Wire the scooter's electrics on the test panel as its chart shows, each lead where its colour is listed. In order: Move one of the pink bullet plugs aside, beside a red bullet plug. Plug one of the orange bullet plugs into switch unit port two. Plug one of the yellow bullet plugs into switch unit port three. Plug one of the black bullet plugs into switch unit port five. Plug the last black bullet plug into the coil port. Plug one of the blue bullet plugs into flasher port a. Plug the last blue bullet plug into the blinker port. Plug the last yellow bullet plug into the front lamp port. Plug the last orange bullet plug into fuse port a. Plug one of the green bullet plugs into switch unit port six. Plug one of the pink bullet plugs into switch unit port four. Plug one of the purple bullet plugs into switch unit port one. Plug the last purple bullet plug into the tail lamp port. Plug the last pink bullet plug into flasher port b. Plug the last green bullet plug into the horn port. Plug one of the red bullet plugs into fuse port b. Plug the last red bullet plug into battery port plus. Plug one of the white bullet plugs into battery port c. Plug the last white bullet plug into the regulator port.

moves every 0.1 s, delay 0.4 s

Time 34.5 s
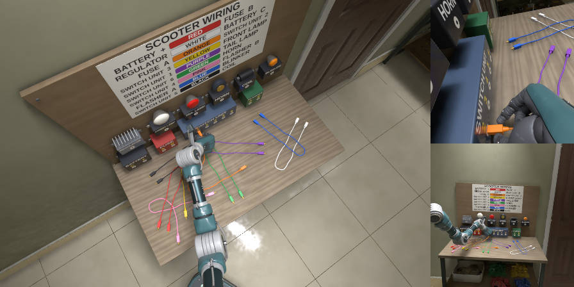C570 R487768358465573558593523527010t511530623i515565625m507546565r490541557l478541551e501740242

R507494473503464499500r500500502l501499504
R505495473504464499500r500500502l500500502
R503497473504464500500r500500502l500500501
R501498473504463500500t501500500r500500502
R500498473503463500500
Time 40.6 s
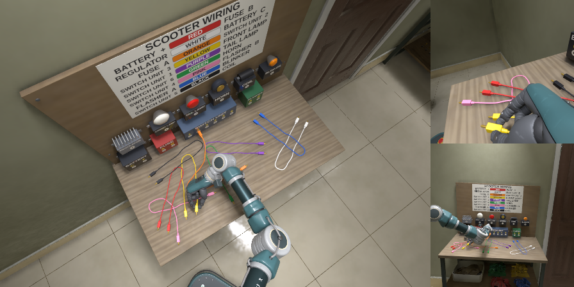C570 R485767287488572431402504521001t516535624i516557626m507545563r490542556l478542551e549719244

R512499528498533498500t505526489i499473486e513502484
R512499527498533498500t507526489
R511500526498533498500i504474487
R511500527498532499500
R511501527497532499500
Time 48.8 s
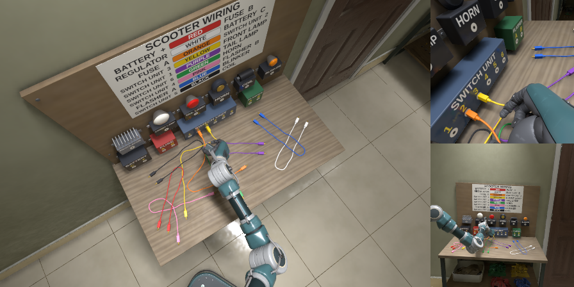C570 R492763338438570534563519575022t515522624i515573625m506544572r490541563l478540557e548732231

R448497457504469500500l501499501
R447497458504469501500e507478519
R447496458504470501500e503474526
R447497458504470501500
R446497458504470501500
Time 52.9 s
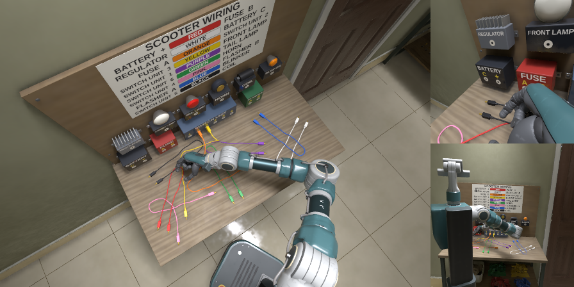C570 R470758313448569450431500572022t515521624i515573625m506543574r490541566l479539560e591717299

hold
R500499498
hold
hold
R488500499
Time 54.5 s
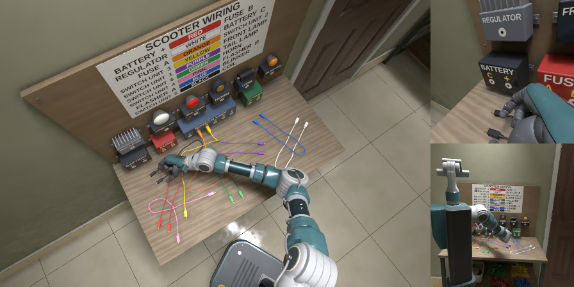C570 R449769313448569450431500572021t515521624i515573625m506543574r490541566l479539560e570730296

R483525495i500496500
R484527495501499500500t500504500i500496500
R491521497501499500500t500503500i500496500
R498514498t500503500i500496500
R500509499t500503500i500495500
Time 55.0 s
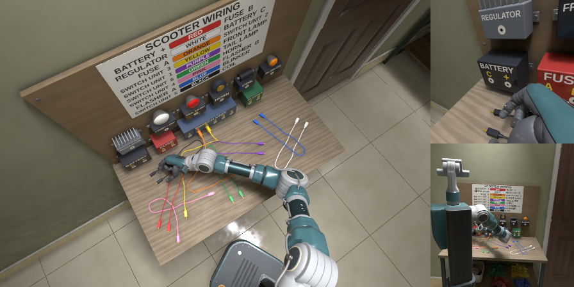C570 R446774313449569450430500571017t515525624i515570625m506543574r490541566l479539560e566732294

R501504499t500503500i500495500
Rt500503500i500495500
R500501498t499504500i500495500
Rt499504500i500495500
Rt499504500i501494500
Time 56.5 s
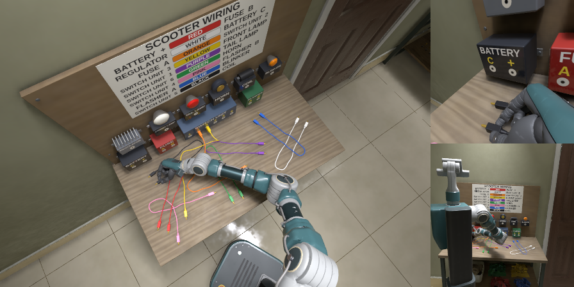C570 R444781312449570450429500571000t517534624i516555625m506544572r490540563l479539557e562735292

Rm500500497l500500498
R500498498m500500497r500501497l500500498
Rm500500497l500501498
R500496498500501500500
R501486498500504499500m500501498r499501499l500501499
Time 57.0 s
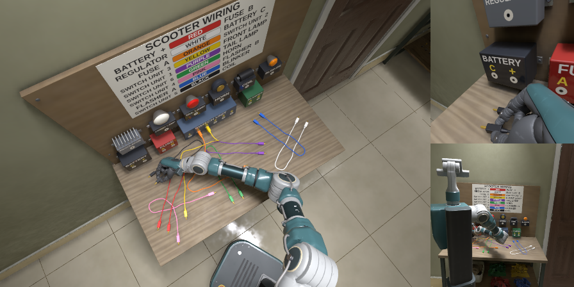C570 R444776313449570450430500571001t516534624i517556626m506544567r491540559l479540554e564733294

R505474499499509499500
R520472507498518498500
R537478517496527498500t502512496m500500499r500501499l500501499
R548486525496532498500t502515495i502485494
R551493527496533499500t503517494i503483493
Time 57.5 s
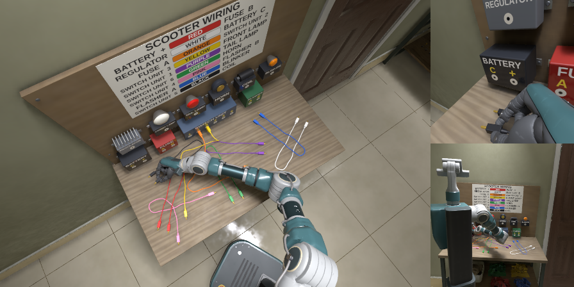C570 R444770313447570452434501575001t516534624i516556626m506545564r490542557l479541551e566733294

R552499528495533499500t503520492i504480491
R552502528495532499500t503522491i504478490
R552503528495533500500t503524490i505475488
R552504527495533500500t503525489i505474487
R552505526495533501500
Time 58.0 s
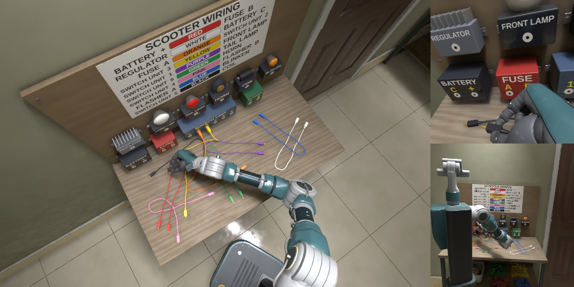C570 R466764326431569480480508598001t516535624i516556626m506545563r490543556l478542551e582740282

R551505527495533501500e496514473
R550505527496533502500e491512478
R549505528496533502500e487510483
R548506529496533503500e483509488
R546507531496532503500e479507495
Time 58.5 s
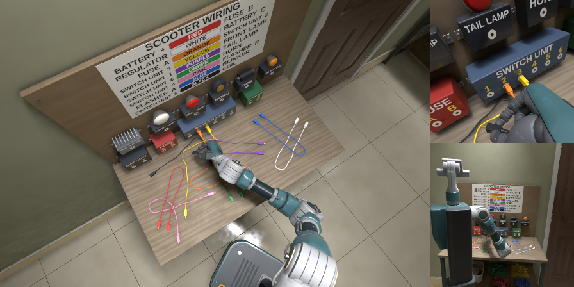C570 R489765340428568512530516594000t517535624i516556626m506545563r490543556l478542551e585748265

R541508535497530503500e477505504
R534509537497525502500e476501513
R516508533498515501500e479498518
R499506525499506501500e483496518
R493503513
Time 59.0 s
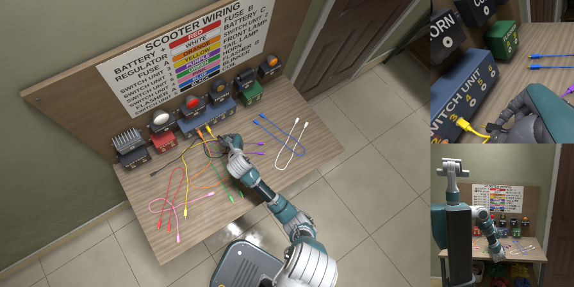C570 R516767359443566548578524558000t517535624i517556626m506545563r490543556l478542551e577752260

Rt502522492i504477489
Rt501515495i502483493
Rt501510497i502488495
Rt501511497
hold
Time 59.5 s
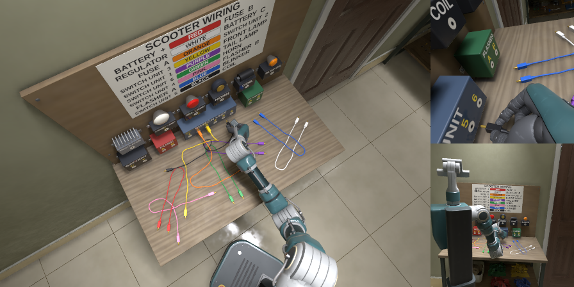C570 R519770371449567554584526547000t517535624i516556626m506545563r490543556l478542551e570751267

Ri502488496
hold
hold
hold
hold
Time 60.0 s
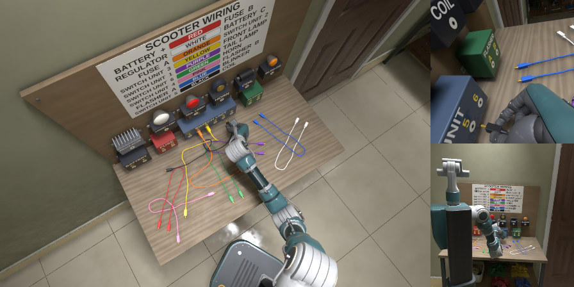C570 R519770371449567554584526547002t517533624i517555625m506545563r490543556l478542551e570751266

hold
hold
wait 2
R498499502500499500500
R496499506500497500500
R495499506
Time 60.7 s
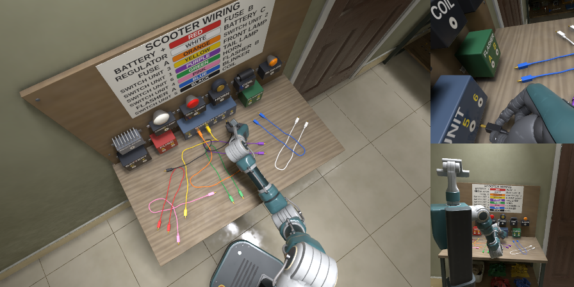C570 R519770371449567554584526547001t517534624i516556626m506545563r490543556l478542551e570751266

R497499504500498499500
hold
R500498499501499500500
R500499498
hold
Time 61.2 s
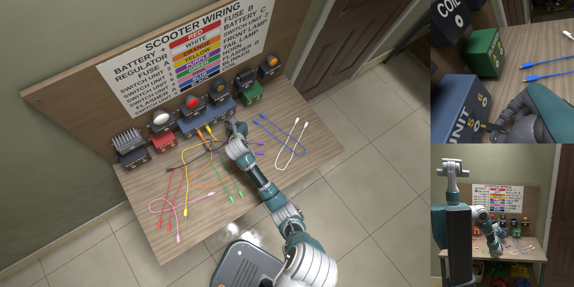C570 R517770373448567553583526549001t517534624i516556626m506545563r490543556l478542551e569750269

hold
R500499499
hold
hold
R500499500500498500500
R500499501500497500500
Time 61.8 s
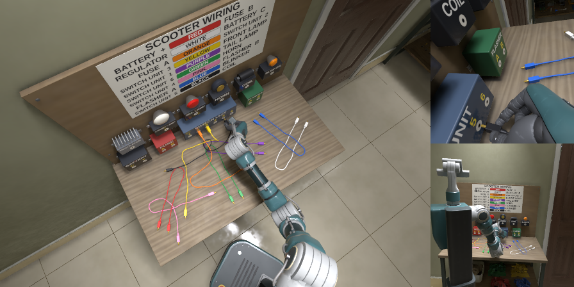C570 R517770373447567553583526550001t517534624i516556626m506545563r490543556l478542551e569750269

R499499503
R497499504
hold
hold
Rt501515495i502485494
Rt502518494i503483493
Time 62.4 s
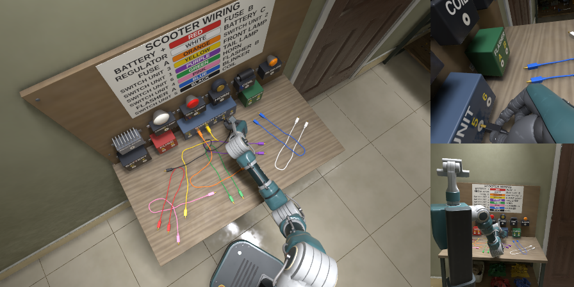C570 R516770374446567551581526552001t517534624i516556626m506545563r490543556l478542551e569749270

Rt502521492i504479491
R502499496t502524490i504477489
R503499494501499501500t503526489i505474487
R504500493504499502500t502522491i504477489
R503499495506498504500t501514495i502485494
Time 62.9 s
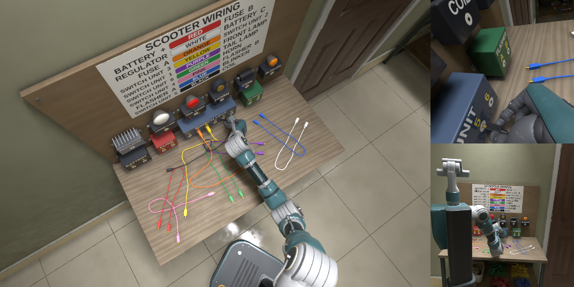C570 R516770375446567551581526552001t517534624i517556626m506545563r490543556l478542551e569749270

R502499497505499503500t500511497i502488496
hold
hold
Rt501512496i502488495
hold
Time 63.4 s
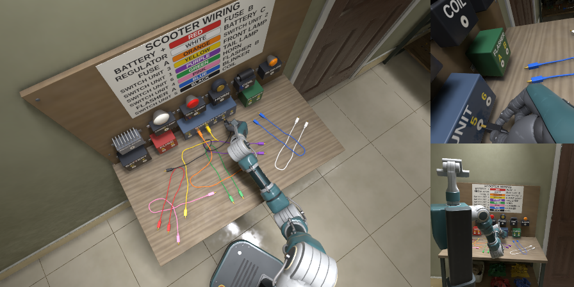C570 R517770373442561554579526555001t517534624i516556626m506545563r490543556l478542551e572751266

R501499498
hold
hold
R500500499499500499500
R500501499497500498500
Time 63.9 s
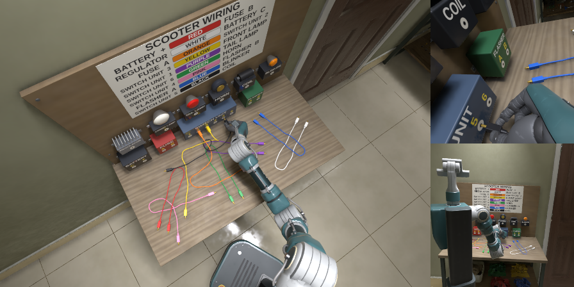C570 R517770373442561554579526555001t517534624i516556625m506545563r490543556l478542551e572751266

R501500499497500498500
hold
R500499499
R500499499
hold
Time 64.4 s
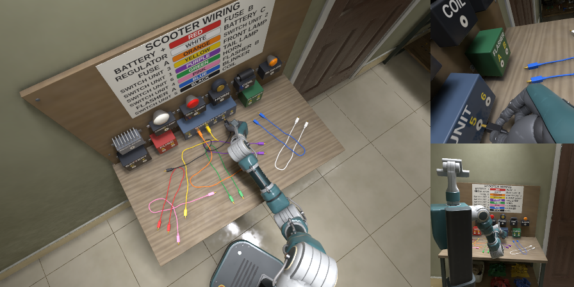C570 R517771373444564552580526554001t517534624i516556625m506545563r490543556l478542551e572750267

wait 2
R499499500500499500500
R498499502
R497499504500499500500
R497499504
R498499502
hold
R500499500t500515495i502485494
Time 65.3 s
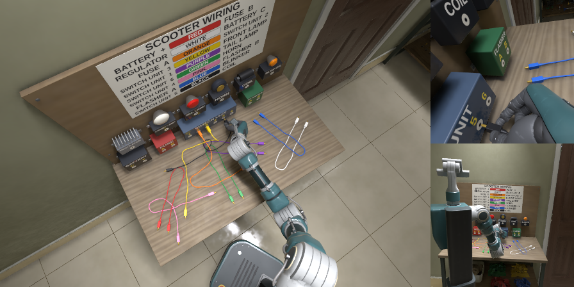C570 R517771374443565551579526555001t517534624i516556625m506545563r490543556l478542551e571750268

Rt500517494i503483493
Rt501521492i504479491e503498503
R502499497t502523490i504477489
R503499494t503526489i505474487
R503499493502499501500t502522491i504477489
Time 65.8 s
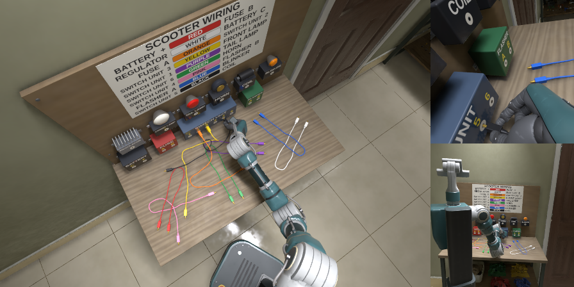C570 R516771375443565551579526555001t516534624i516556625m506545563r490543556l478542551e570750269

R502498495504499503500t501513496i502484494
R502498497504499502500t500510497i501488496
hold
Rt501511496i501487495
R500500499
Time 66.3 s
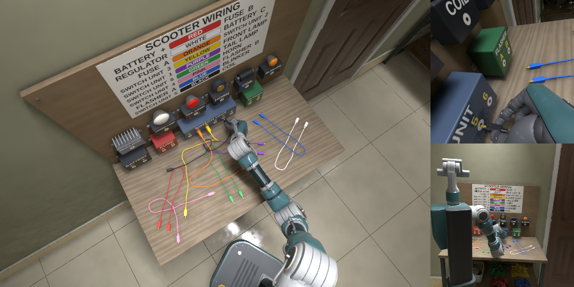C570 R517770373442563552579526556000t516535624i517556625m506545563r490543556l478542551e573750267

hold
hold
hold
R500499499498503499500
R499500499496505498500
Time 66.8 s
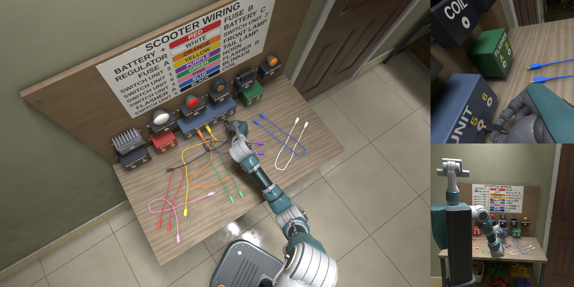C570 R517770373441561553578525557001t516534624i516556626m506545563r490543556l478542551e573750266

R499500499496504498500
R500499499498502499500
R501498499
hold
hold
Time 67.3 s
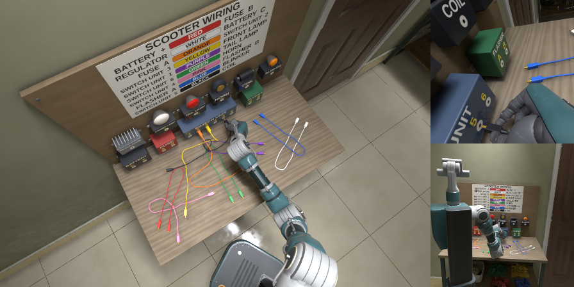C570 R517771373445564553581526553001t516534624i516556625m506545563r490543556l478542551e570750267

hold
hold
R500499500
R499499501
R498499503
R497499504
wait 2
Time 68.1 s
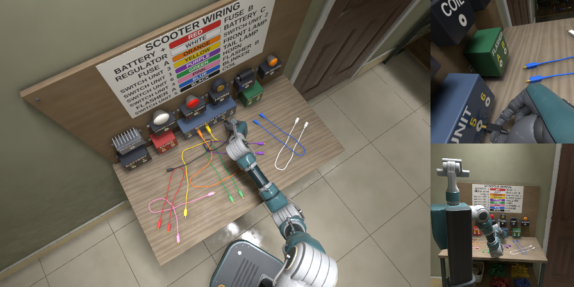C570 R517771374445565553581526552001t516534624i516556625m506545563r490543556l478542551e570750268

Rt502515495i503486494
Rt502517494i503483493
R499499500t503521492i504479491
R497499501500501500500t503524491i504477489
R495499502500503500500t503526490i505475488
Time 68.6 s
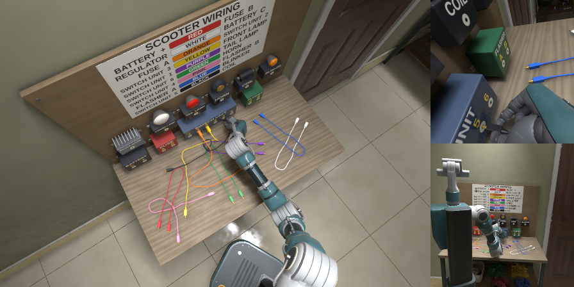C570 R516771375446565553581526552001t516534624i516556625m506545563r490543556l478542551e569750269

R494499503499505500500
R494499504499506499500
R495499503
hold
hold
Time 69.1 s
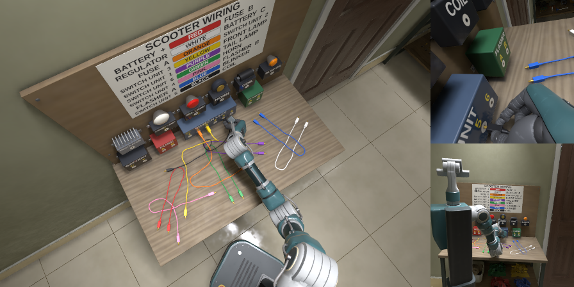C570 R515771376448565555583526549000t516535624i516556625m506545563r490543556l478542551e566750270

hold
R497501502
R497502503t506525490
R497501503500501500500
R496500503
hold
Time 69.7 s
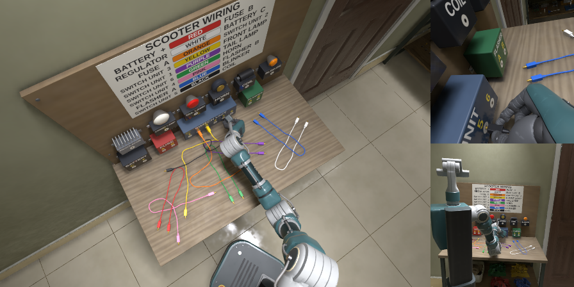C570 R515770376450566556585525546000t515535624i516556625m506545563r490543556l478542551e564750270

hold
R496501503500501500500
R496502504
R495502504500502500500
R494501505500502500500
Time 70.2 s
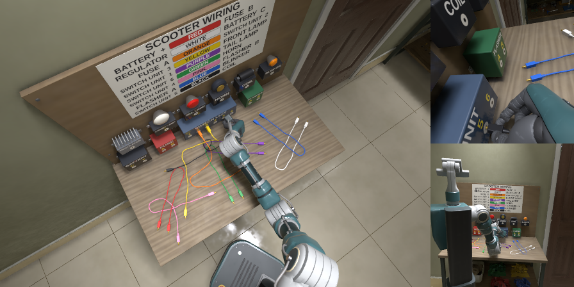C570 R515771376451566557586525545000t515535624i516556625m506545563r490543556l478542551e563750270

R494501505500502500500t507525490
Rt504525490i505474487
hold
hold
R494500504e500497505
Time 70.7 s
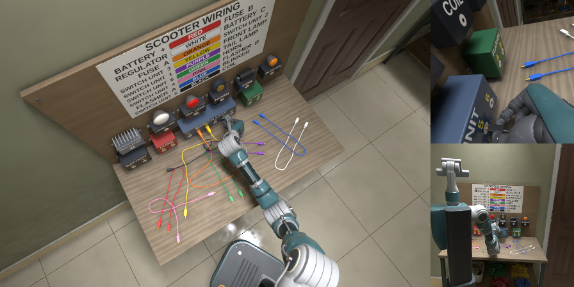C570 R515771376453567558587525541000t514535624i516556625m506545563r490543556l478542551e561750271

R494499503
hold
hold
R495500502
hold
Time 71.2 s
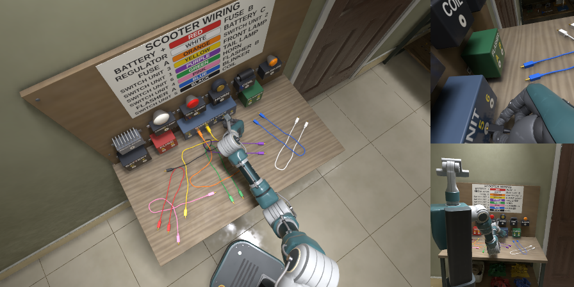C570 R515770377454567558588525541000t513536623i516556625m506545563r490543556l478542551e561749272

hold
R498500500500500500500t502513496i502486495
R500500499t500499500i500499500
R500500499i500501500
Rt500499500i500501500
Rt500498500i500502500
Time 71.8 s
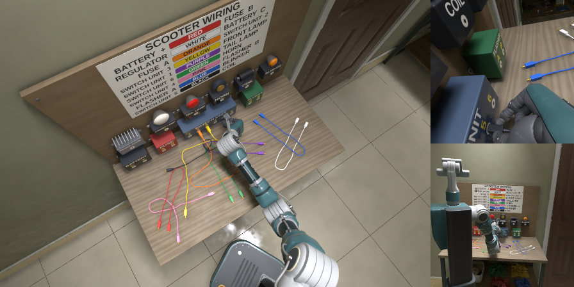C570 R514770377454567558588525541000t513536624i516556625m506545563r490543556l478542551e561749272

R501498497t500497500
R507492487501495499500t501492500i499510499m500499504r500500503l500499503
R512485475501490498500t502488500i499516498r500499504
R512483458502480497500t502491500i499512499m500499508r500498507l501498506
R504485445503471496500i500505500l500499503e561499472
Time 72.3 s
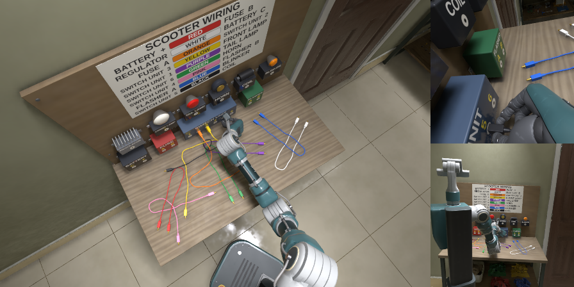C570 R514770377454567558588525541004t512533624i516559626m506545563r490543556l478542551e561749272

R488490441504466495500m500500506r500500504e559494476
R472494445505465496500m500500504r500500502l500500502e546490486
R457498453505465497500r500500502e531489499
R449499459505465497500e521487512
R443499464505465498500r500500502l501500502e512485524
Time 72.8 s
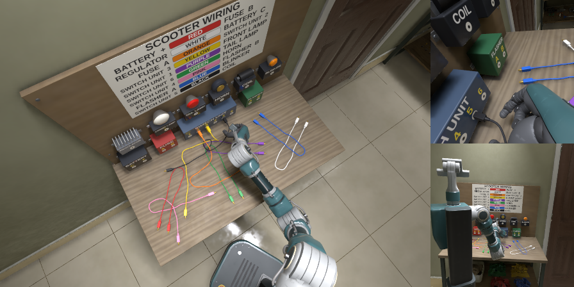C570 R516764355439568540568518571021t514522624i515573625m506543572r490541563l478540556e584750260

R441499467505464499500
R439499470506464500500
R437498473506465500500l500499501
R435500479506466501500
R437502486505469501500
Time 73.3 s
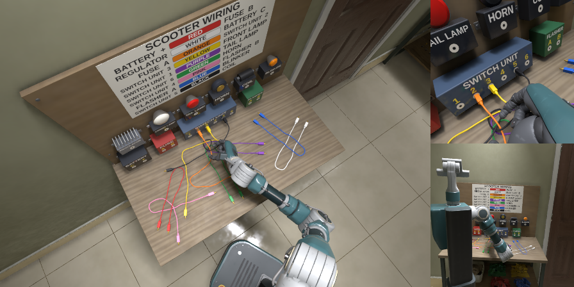C570 R494763335429569509521510597021t515521624i515573625m506543574r490541566l479540559e593744267

R456511494503480501500
R476518499
R492515499
hold
hold
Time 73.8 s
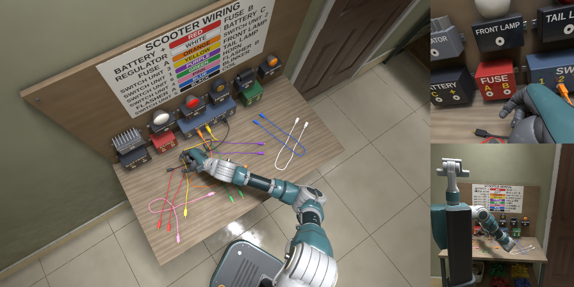C570 R461765323434570474463500593021t515521624i515573625m506543574r490541566l479539560e581736287

hold
hold
hold
R499500500
hold
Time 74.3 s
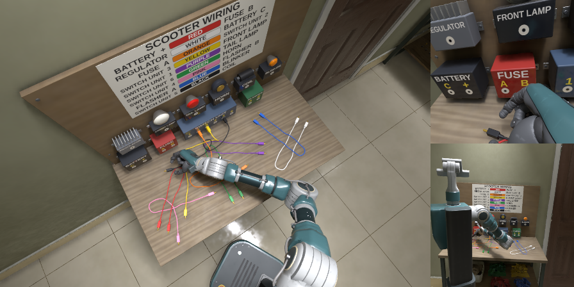C570 R459769323434570473462500593021t515521624i515573625m506543574r490541566l479539560e579737286

hold
hold
R493512498501499500500t501501500i500498500
R486524499501498500500t501504500i500496500
R486527499500498500500
R492519500i500496500
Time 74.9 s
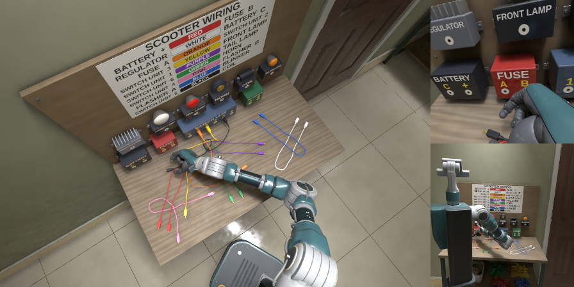C570 R459770324434570473462500593021t515521624i515573625m506543574r490541566l479539560e579737286

R498513499t500502500i500496500
R500508498t499502500
R501504498t499503500i499496500
Ri500496500
Rt500503500i500496500
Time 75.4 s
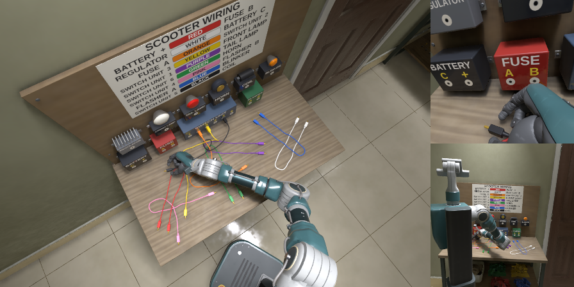C570 R454780324434570472460500592014t515525624i516567625m506543574r490541566l479539560e573739285

Rt499503500i500495500
Rt499504500i500496500
Rt499504500i501495500
Rt499505500i501495500
Rt499505500i501495500
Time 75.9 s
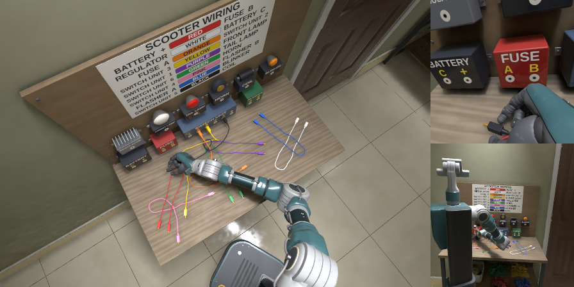C570 R454781323434570472460500592010t516527624i515562625m506543574r490541566l479539560e573740285

Rt498506500i500495500
R500501499t498506500i500495500
R500498499t499503499i500498499
R500494499t499515496i502487496m500500499r500500498l500501498
R500488499t501526491i504476490m500500497r500500497l501500497
